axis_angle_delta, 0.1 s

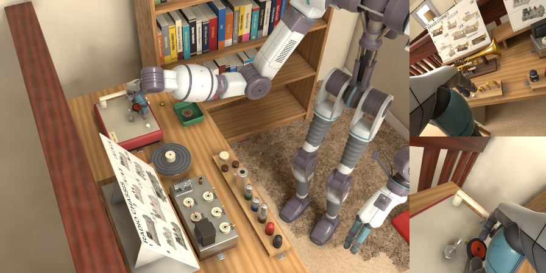R 590 -620 92, 0 -1 -100, -22 -98 1, 22, tips 24 28 134, 25 87 136, 9 55 80. L 556 356 212, 0 0 -100, -100 0 0, 119, tips 21 14 152, 30 -130 154, 6 -130 154. Base. Camera 1369 478 1404, -48 -45 -75, -68 73 0

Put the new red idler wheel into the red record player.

right position: -0.1 0.0 -0.2; gripper: 0.7; thumb: 0.0 0.5 -0.2; index: 0.1 -0.5 -0.1; middle: 0.0 0.0 0.0
left position: 0.0 0.0 0.0; index: 0.0 0.0 0.0; middle: 0.0 0.0 0.0
base: 0.0 0.0 0.0
